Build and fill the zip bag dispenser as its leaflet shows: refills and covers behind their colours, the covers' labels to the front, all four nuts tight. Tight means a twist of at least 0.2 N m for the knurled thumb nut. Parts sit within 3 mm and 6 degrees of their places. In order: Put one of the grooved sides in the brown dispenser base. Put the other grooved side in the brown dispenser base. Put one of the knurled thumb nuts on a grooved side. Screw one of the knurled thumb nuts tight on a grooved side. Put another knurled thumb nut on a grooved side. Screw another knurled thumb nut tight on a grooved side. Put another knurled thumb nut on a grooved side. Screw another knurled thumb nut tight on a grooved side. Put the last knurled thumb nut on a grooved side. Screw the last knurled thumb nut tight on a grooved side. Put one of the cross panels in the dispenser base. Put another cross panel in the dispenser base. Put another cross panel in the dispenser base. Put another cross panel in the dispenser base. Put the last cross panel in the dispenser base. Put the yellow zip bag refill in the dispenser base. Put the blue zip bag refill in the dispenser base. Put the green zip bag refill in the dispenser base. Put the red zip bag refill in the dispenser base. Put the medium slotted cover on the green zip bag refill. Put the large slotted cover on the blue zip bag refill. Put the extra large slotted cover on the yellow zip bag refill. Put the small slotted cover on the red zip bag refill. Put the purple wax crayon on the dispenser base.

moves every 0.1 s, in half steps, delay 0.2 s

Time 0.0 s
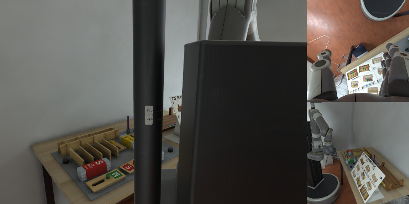C514 R608558469500600500400500492152t500408676i530590678m500590678r470590678e555467388

hold
R500496500
R500486500e500488500
R500474500e500472500
R500464500e500460500
R500456500e500458500
R500448500e498458498
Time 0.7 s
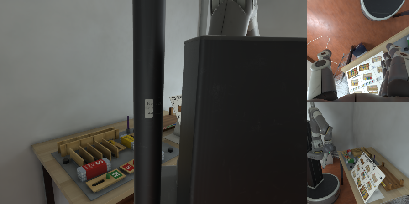C514 R608553469500600500400500492152t500408676i530590678m500590678r470590678e555462388

R500452500e498460498
R500458500e500460500
R500462500e500460500
R500460500e500460500
R500458500e500460500
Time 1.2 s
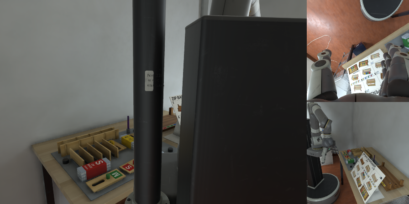C514 R608540469500600500400500492152t500408676i530590678m500590678r470590678e555450388

R500458500e500460500
R500464500e500460500
R500462500e500460500
R500460500e500460500
R500460500e500460500
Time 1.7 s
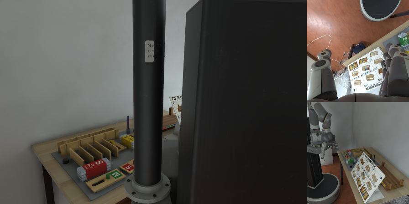C514 R608529469500600500400500492152t500408676i530590678m500590678r470590678e555439388

R498460500e500460500
R498462500e500460500
R500468500e502460502
R500482500e502470502
hold
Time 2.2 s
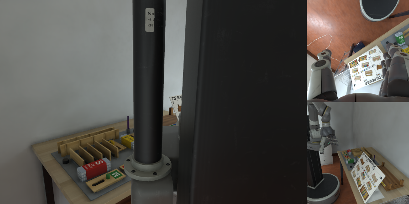C514 R608518469500600500400500492152t500408676i530590678m500590678r470590678e555428388

hold
hold
hold
hold
B500500499
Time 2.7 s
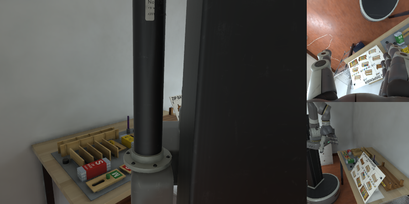C514 R608518469500600500400500492152t500408676i530590678m500590678r470590678e555427388

B502500493
B505500482
R502500500 B508500470
B510500460
R502498498 B512499450
R502498498 B515499442
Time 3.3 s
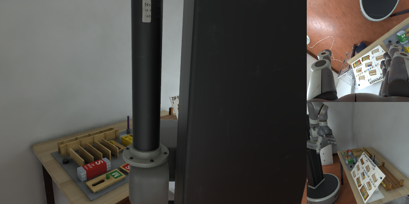C514 R617518466500600500400500501152t500408676i530590678m500590678r470590678e558427390

B517499436
B518499430
B519499425
R502500498 B519498423
B520498422
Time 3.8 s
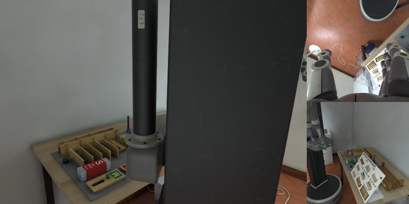C514 R644518452500600500403500526152t500408676i530590678m500590678r470590678e568427394

B520498424
B519499427
B517499431
B516499436
B515499443
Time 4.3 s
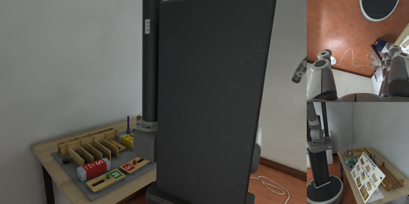C514 R670518429500600500415500552152t500408676i530590678m500590678r470590678e580427394

B513499452
R499500503 B510499462
B507499472
B504499483
R498498501 B502499493
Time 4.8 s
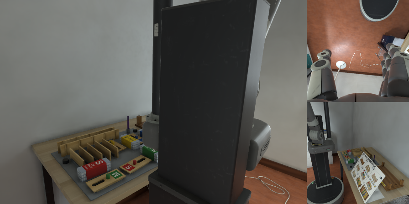C514 R682518413500600500425500566152t500408676i530590678m500590678r470590678e587427394

B507499499
B517499500
B528500502
B538500504
B547500503
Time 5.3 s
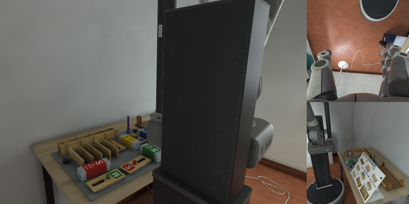C514 R687518416500600500426500567152t500408676i530590678m500590678r470590678e592427398

B555500503
B561500503
B564500502
B565500501
R500500500 B565500501
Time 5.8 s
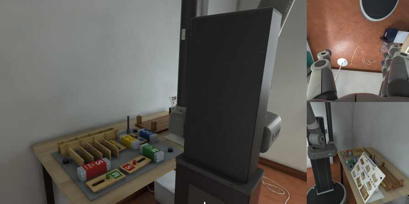C514 R708518439500600500426500567152t500408676i530590678m500590678r470590678e613427421

B563500501
B558500501
B551500501
B543500501
B534500501
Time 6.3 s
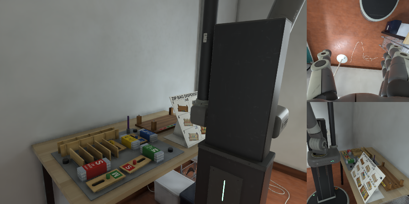C514 R730518464500600500426500567152t500408676i530590678m500590678r470590678e635427446

B523500501
B511500501
B503500502
B500500506
B500500513
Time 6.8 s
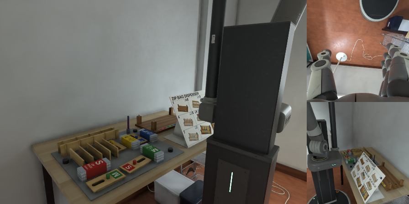C514 R736518473500600500425500566152t500408676i530590678m500590678r470590678e642427454

B500500521
R500500503 B500500530
B500500537
B500500544
R498500501 B500500551
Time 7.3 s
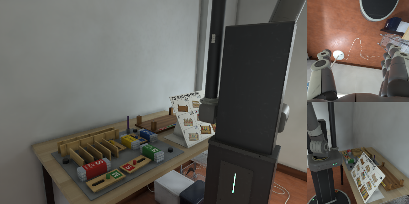C514 R732518485500600500419500559152t500408676i530590678m500590678r470590678e640427457

B501500557
B501500563
R501500502 B501500568
B501500572
B501500575
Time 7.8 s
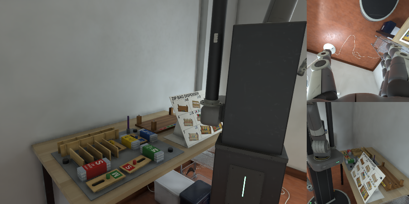C514 R719518513500600500408500539152t500408676i530590678m500590678r470590678e635427465

R498500501 B501500578
B501500580
B501500582
B501500583
B501500582
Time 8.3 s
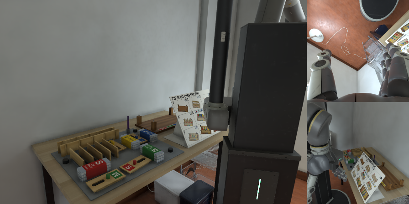C514 R691518544500600500401500510152t500408676i530590678m500590678r470590678e626427473

B501500582
B501500580
B501500578
B501500574
B501500571
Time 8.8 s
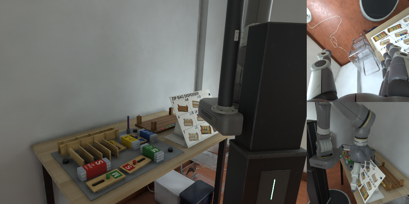C514 R655518566500600500402500479152t500408676i530590678m500590678r470590678e614427478

B501500567
B501500562
B501500556
B501500549
R503500499 B501500543
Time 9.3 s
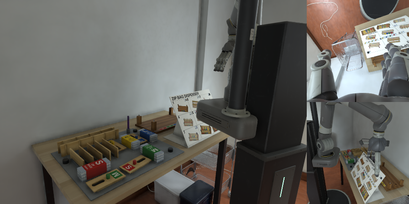C514 R622518574500600500410500456152t500408676i530590678m500590678r470590678e604427480

B501500537
B500500529
B500500522
B500500514
R502500501
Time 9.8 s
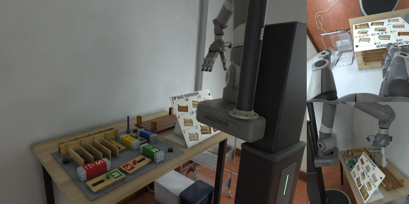C514 R604518575500600500417500445152t500408676i530590678m500590678r470590678e598427479

hold
hold
hold
hold
R482492491500502500500t500506500i500494500m500494500r500494500
R461484481500506500500t500512500i500488500m500488500r500488500
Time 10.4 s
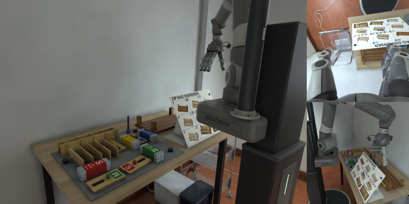C514 R603518576500600500417500444152t500408676i530590678m500590678r470590678e598427479

R429482466499512502500t500511500i500489500m500489500r500489500
R405486455499516502500t500509499i500490499m500490499r500490499
R392492449499516502500t500507499i500490499m500490499r500490499
R386496447497518503500t500506500i500489500m500489500r500489500
R385500446497520503500t500507500i500488500m500488500r500488500
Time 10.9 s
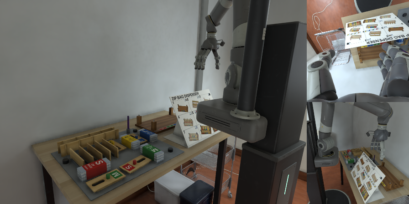C514 R586514568499600500412499452130t500421676i530574678m500574678r470574678e595424470

R386502447497520503500t500507500i500488500m500488500r500488500
R386504444499520504500t500508500i500488500m500488500r500488500
R383508445499522504500t500509499i500488500m500488500r500488500
R386510444498522506500t500509499i500488500m500488500r500488500
R386512447498522506500t500510500i500488500m500488500r500488500
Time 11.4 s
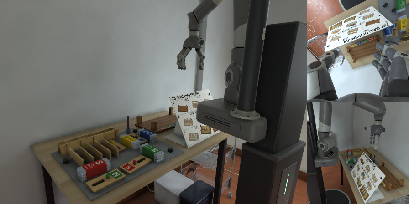C514 R554515552497600500404497471102t500431676i530556678m500556678r470556678e592423463

R386514447499524504500t500511500i500488500m500488500r500488500
R387516445499524504500t500511500i500488500m500488500r500488500
R387518445499524504500t500511500i500488500m500488500r500488500
R387520445501524506500t500512500i500488500m500488500r500488500
R386524447501524506500t500512500i500488500m500488500r500488500
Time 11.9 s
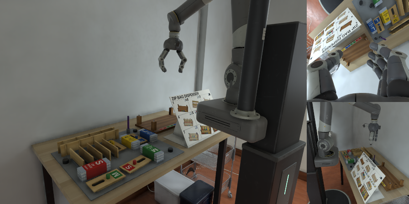C514 R523519537494600500400494493069t500446676i530538678m500538678r470538678e587424465

R388526448501524506500t500512500i500488500m500488500r500488500
R388530448501524506500t500512500i500495500m500495500r500495500
R388532448501524506500t500512500i500495500m500495500r500495500
R390536448501524506500t500512500i500497500m500497500r500497500
R390538448502524507500t500513500
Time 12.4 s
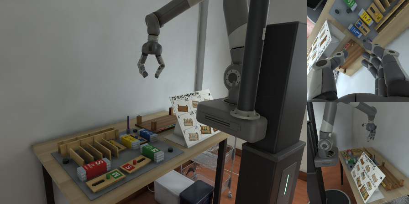C514 R492526522491600502402491516037t500463676i530523678m500523678r470523678e576427473

R391544451502524507500t500503499i500498499m500498499r500498499
R394548450501524506500t500508497i500494498m500494498r500494498
R395554452501522506500t500502500i500499500m500499500r500499500
R398560454503522505500t500509498i500497499m500497499r500497499
R401568457503522505500t500514495i500495498m500495498r500495498
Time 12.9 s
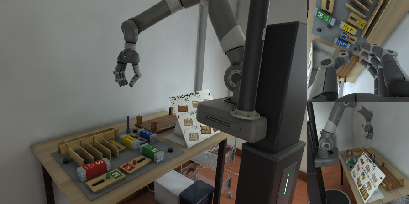C514 R462538507489599505408488539018t500476675i530517677m500517677r470517677e556436480

R406574458503522505500t500499501i500502501m500502501r500502501e415556504
R412582460503522505500t500501500i500500501m500500501r500500501
R419592466503522505500t500494504i500505502m500505502r500505502
R429602471503520505500t500497502
R440608475503518505500
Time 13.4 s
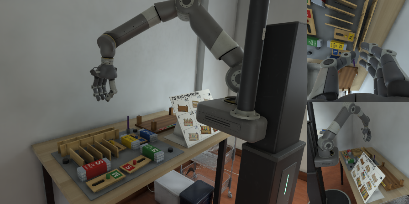C514 R436558495488599509419485557012t500481674i530517677m500517677r470517677e532452479

R458610485502518504500i500501500m500501500r500501500
R473604492502516504500
R487580500502510504500
R496550505502506504500
R501524506
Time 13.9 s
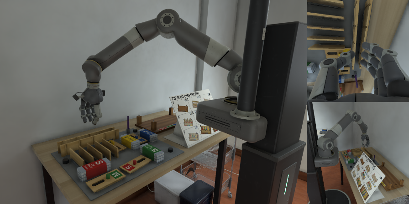C514 R423587489488599512430483569017t500479676i530520678m500520678r470520678e517469476

R500512503
hold
hold
hold
R502500501
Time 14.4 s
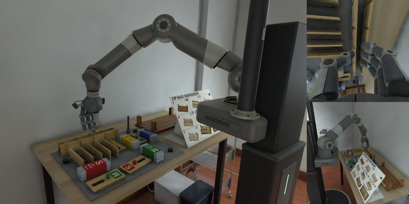C514 R423592489487598513431481570017t500479676i530520678m500520678r470519678e516471475

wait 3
R501514498
R500528497
R500544497
R498550499
R500544500
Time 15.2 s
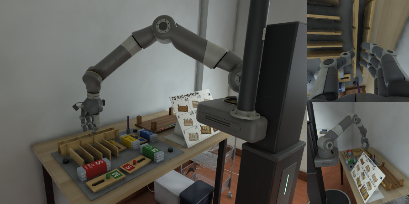C514 R423596489487598513431481570017t500479676i530520678m500520678r470520678e514474475

R502532501
R502514501
R501504498
hold
hold
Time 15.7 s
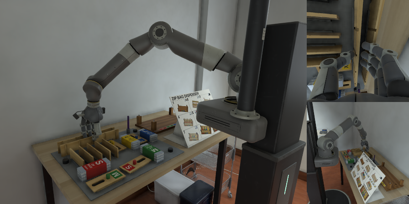C514 R423605489487598513431481570017t500479676i530520678m500520678r470520678e512478475

Rt500504500i500496500m500496500r500496500
Rt500505500i500495500m500495500r500495500
Ri500495500m500495500r500495500
Rt500505500i500495500m500495500r500495500
Rt500505500i500495500m500495500r500495500
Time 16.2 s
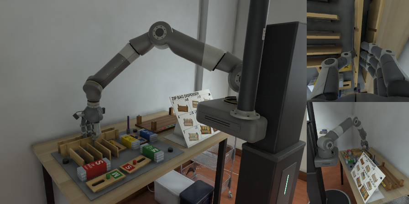C514 R423605489487598513431481570009t500483676i530515678m500515678r470515678e512478475

R502500501t500501500i500499500m500499500r500499500
Rt500508496i500496498m500496498r500496498
Rt500517492i500492496m500492496r500492496
R500498500t500523489i500488495m500488495r500488495
R501478498
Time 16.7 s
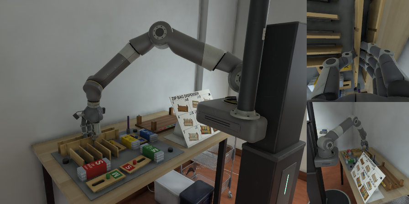C514 R423605489487598513431481570005t500484676i530513678m500513678r470513678e512478475

R508454499
R532428502
R555414511
R573416533
R584428555e574422529
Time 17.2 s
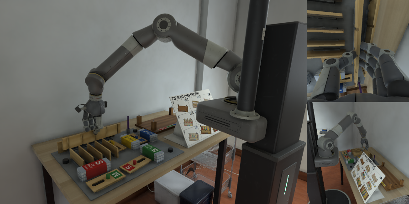C514 R430591490486598514432481570004t500485675i530513678m500513678r470513678e519465475

R590444573e575434537
R592454584
R589464590
R585470592
R584476596
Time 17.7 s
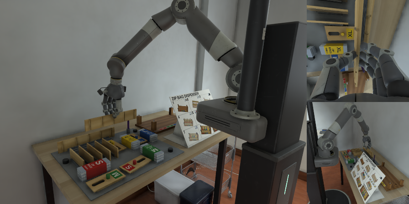C514 R453576509486598514431480570004t500485675i530512678m500513678r470513678e540448484

R585480599
R584486600
R582490602
R578492604
R577496605501502498500
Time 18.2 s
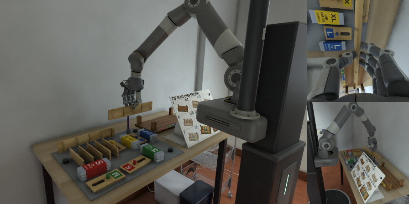C514 R476571537486598513431481570004t500485675i530512678m500513678r470513678e555442493

R574500606
R573502604
R570506608e541520554
R568510611e539526557
R564516613
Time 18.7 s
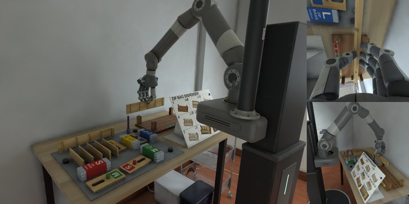C514 R496572566487598514432481571004t500485675i530512678m500513678r470513678e566445506

R558522610
R546532606
R531536599
R512534568
R497526539
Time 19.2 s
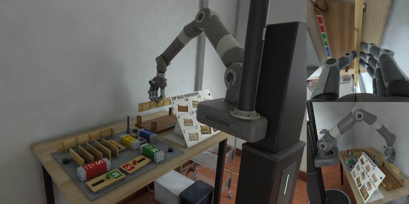C514 R510579596487598513432482571004t500485675i530512678m500513678r470513678e571457522

R493514515
R495506506
hold
R500498500502500501500
hold
